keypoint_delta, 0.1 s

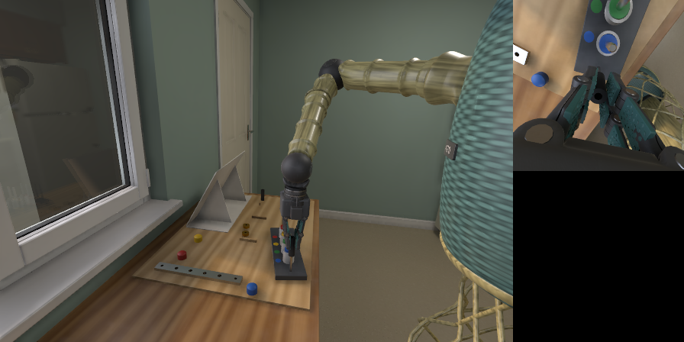R 114 422 685, 0 100 0, 100 0 1, 15. Base. Camera 563, 0 28 96, 100 -1 0

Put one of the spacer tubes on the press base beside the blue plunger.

R500520500515500501484500501 B500500500
